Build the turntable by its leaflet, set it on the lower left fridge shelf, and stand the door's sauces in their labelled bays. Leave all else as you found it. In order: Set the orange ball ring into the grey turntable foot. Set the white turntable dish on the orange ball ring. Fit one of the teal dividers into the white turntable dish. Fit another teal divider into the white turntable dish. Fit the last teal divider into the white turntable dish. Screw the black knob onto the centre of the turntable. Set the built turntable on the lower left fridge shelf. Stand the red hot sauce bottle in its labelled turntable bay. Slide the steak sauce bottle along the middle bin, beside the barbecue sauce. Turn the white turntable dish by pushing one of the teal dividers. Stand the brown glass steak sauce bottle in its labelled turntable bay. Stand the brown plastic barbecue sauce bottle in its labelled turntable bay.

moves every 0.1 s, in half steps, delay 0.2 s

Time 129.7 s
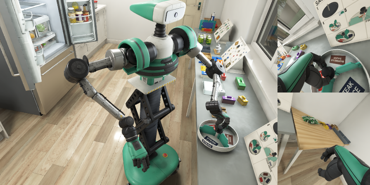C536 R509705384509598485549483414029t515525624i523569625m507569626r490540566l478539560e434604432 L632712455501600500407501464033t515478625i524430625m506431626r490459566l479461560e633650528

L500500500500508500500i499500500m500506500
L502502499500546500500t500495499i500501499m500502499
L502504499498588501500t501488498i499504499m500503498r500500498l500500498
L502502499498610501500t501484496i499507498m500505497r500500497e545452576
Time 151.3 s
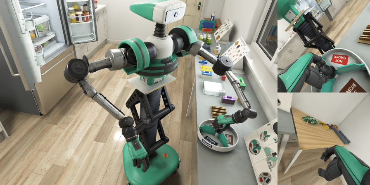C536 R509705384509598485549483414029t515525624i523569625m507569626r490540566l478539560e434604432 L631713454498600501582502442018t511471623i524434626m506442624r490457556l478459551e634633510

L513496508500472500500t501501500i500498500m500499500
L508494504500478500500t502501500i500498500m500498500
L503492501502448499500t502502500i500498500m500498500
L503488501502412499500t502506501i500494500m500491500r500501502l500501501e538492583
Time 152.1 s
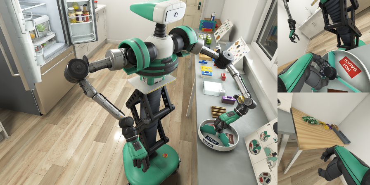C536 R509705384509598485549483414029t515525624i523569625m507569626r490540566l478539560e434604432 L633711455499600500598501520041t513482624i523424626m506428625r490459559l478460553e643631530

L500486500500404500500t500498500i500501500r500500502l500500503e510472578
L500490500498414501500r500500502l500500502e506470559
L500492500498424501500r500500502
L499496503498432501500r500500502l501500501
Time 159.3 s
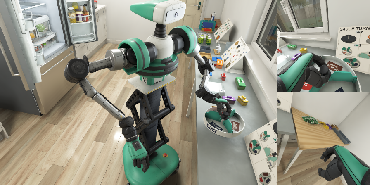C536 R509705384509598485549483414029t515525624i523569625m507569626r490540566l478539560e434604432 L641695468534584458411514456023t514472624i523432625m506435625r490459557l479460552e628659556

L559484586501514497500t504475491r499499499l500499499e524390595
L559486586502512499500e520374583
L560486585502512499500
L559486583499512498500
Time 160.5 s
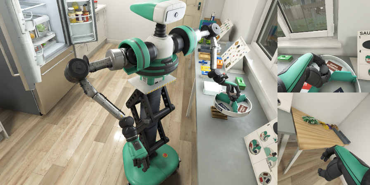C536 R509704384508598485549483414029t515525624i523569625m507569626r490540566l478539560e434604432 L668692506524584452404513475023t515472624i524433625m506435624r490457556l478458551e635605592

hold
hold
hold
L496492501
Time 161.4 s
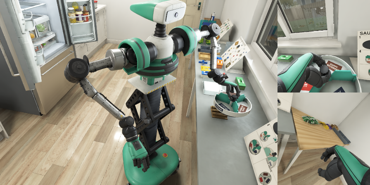C536 R509704384508598485549483414029t515525624i523569625m507569626r490540566l478539560e434604432 L668692506524584452404514475023t516472624i524433625m506435624r490457556l478458551e635605592

L498494501 B500500509
B500500518
B500500528
Lt503475490 B500500537
B500500545
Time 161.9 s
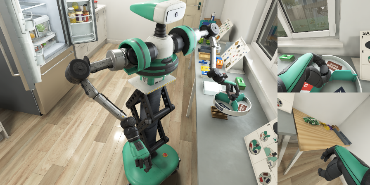C536 R513704383509598485551483416029t515525624i523569625m507569626r490540566l478539560e436604430 L668692510526584453405514473023t516472624i524433625m506435624r490457556l478458551e633605594

B500500552
B500500559
B500500566
B500500572
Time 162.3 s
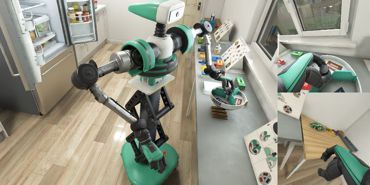C536 R530704382511598486561483423029t515525624i523569625m507569626r490540566l478539560e448604418 L668692527532584456409514461023t515472623i524433625m506435624r490457556l478458551e622605607

B500500576
B500500579
B500500581
B500500582
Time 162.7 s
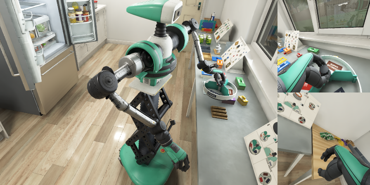C536 R558704384513598489576483437029t515525624i523569625m507569626r490540566l478539560e470604403 L662692555540584464419514442023t515472623i524433625m506435624r490457556l478458551e601605624

B500500582
B500500582
B500500580
B500500577
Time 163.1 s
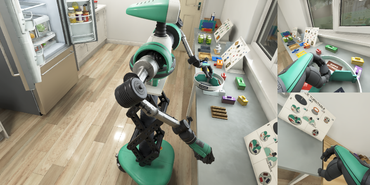C536 R589704395516598492589483458029t515525624i523569625m507569626r490540566l478539560e499604391 L649692586548584475436514425023t515472623i524433625m506435624r490457556l478458551e573605637

B500500573
B500500568
B500500561
B500500555
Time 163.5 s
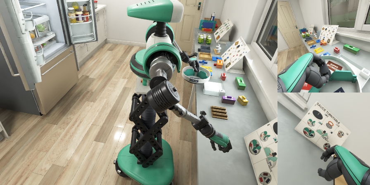C536 R615704411517598496596483479029t515525624i523569625m507569626r490540566l478539560e529604387 L629692611552584486455514412023t515472623i524433625m506435624r490457556l478458551e544605643

B500500548
B500500540
B500500530
B500500521
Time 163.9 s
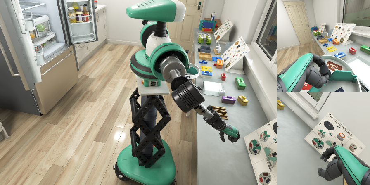C536 R631704426517598499598483496029t515525624i523569625m507569626r490540566l478539560e550604388 L612692626554584495470514406023t515472623i524433625m506435624r490457556l478458551e522605643

B500500513
hold
hold
B500500501
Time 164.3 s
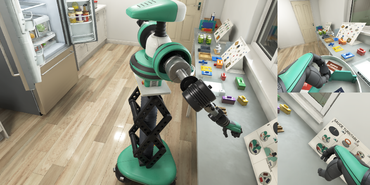C536 R637704434517598500598483503029t515525624i523569625m507569626r490540566l478539560e559604390 L604692631554584499477514404023t515472623i524433625m506435624r490457556l478458551e513605642

B500500503
B500500504
B500500505
B500500506
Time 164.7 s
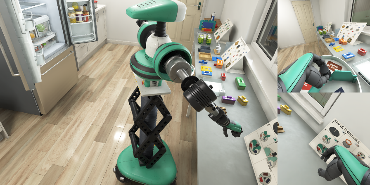C536 R638704434517598500598483503029t515525624i523569625m507569626r490540566l478539560e560604390 L603692632554584499477514404023t515472623i524433625m506435624r490457556l478458551e512605642

B500500507
B500500508
B500500509
B500500510
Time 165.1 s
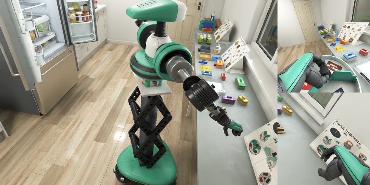C536 R639704436517598501598483505029t515525624i523569625m507569626r490540566l478539560e562604390 L601692633554584500479514403023t515472623i524433625m506435624r490457556l478458551e510605642

B500500510
B500500511
B500500512
B500500514
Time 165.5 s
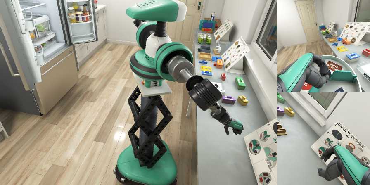C536 R641704439517598501598483508029t515525624i523569625m507569626r490540566l478539560e565604391 L598692635554584502482514403023t515472623i524433625m506435624r490457556l478458551e507605641

B500500514
B500500514
B500500515
Lt504476492i498512496 B500500516
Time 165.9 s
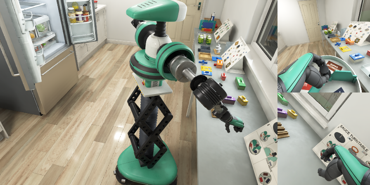C536 R645704444517598502598483512029t515525624i523569625m507569626r490540566l478539560e572604393 L593692638554584504486514402023t515472623i524433625m506435624r490457556l478458551e500605640

B500500516
B500500517
B500500517
B500500518
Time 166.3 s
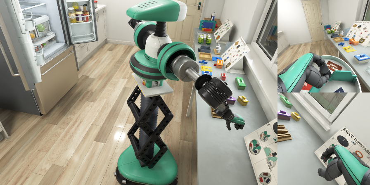C536 R648704449517598503597483516029t515525624i523569625m507569626r490540566l478539560e576604394 L587692640554584506490514401023t515472623i523433624m506435624r490457556l478458551e496605639

B500500518
B500500518
B500500518
B500500518
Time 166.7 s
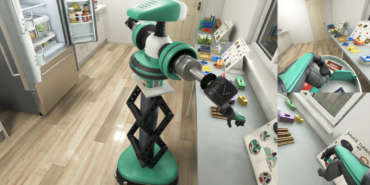C536 R651704455517598504596483521029t515525624i523569625m507569626r490540566l478539560e582604397 L581692643553584509496514401023t515472624i523433624m506436624r490457556l478458551e489605637

B500500518
B500500518
B500500518
B500500518
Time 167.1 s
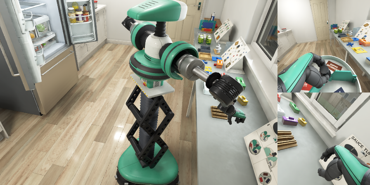C536 R654704462517598505595483527029t515525624i523569625m507569626r490540566l478539560e590604401 L573692645553584512502514401023t515472624i523433624m506436624r490457556l478458551e481605634

B500500518
B500500518
B500500518
B500500517
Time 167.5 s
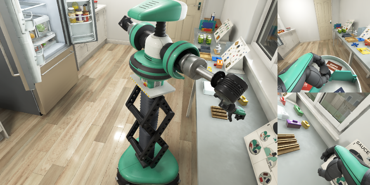C536 R657704468516598505593483531029t515525624i523569625m507569626r490540566l478539560e595604403 L567692647552584515506514401023t515472624i523433624m506436624r490457556l478458551e477605631

B500500516
B500500516
B500500516
B500500515
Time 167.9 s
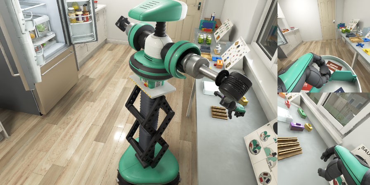C536 R659704475516598506592483536029t515525624i523569625m507569626r490540566l478539560e600604406 L560692649551584517511514402023t515472624i523433624m506436624r490457556l478458551e471605628

B500500514
B500500513
B500500512
B500500512
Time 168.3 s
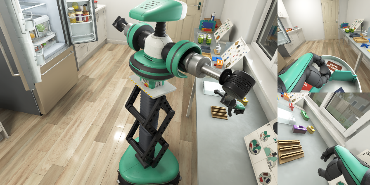C536 R661704480516598507590483540029t515525624i523569625m507569626r490540566l478539560e605604410 L554692650550584520516514402023t515472624i523433624m506436624r490457556l478458551e466605626

B500500511
B500500510
B500500509
B500500509
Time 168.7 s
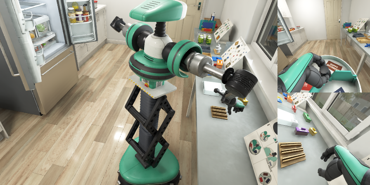C536 R662704485516598508588483543029t515525624i523569625m507569626r490540566l478539560e609604412 L549692651550584522519514403023t515472624i523433624m506436624r490457556l478458551e462605623

B500500508
B500500507
B500500505
B500500504
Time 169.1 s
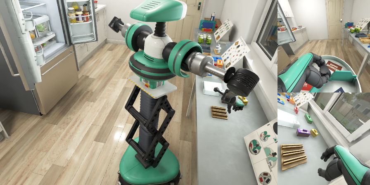C536 R663704488515598508587483546029t515525624i523569625m507569626r490540566l478539560e612604414 L545692651549584523522514403023t515472624i523433624m506436624r490457556l478458551e459605621

B500500503
B500500502
hold
B500500503
